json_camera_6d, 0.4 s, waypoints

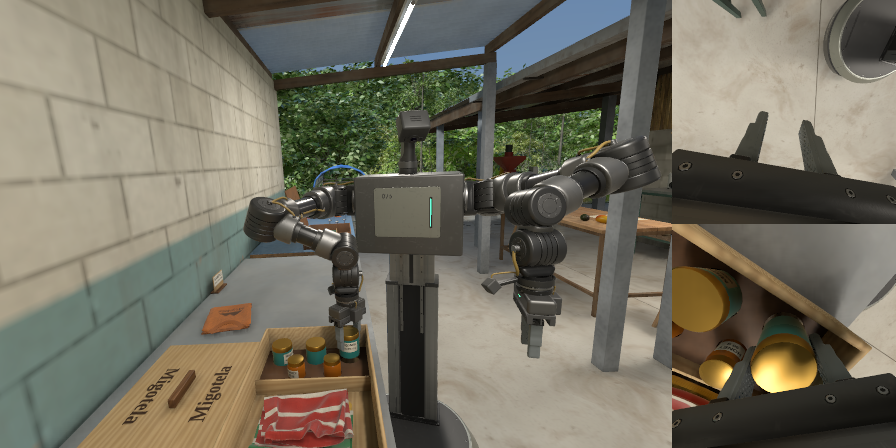R 39 346 943, 5 98 19, 71 -17 68, 59. L 400 249 653, 5 98 19, 29 -20 94, 38. Base. Camera 602, -5 -98 -19
{"right": {"position": [0.039, 0.346, 0.943], "rotation": [-0.699, -0.102, 0.707, 0.713, -0.171, 0.680], "gripper": 0.059}, "left": {"position": [0.400, 0.249, 0.653], "rotation": [-0.956, -0.003, 0.292, 0.287, -0.197, 0.938], "gripper": 0.038}, "base": [0.000, 0.000, 0.000]}

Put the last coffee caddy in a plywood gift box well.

{"right": {"position": [0.039, 0.350, 0.944], "rotation": [-0.699, -0.101, 0.708, 0.713, -0.172, 0.680], "gripper": 0.049}, "left": {"position": [0.400, 0.249, 0.653], "rotation": [-0.956, -0.003, 0.292, 0.287, -0.197, 0.938], "gripper": 0.038}, "base": [0.000, 0.000, 0.000]}
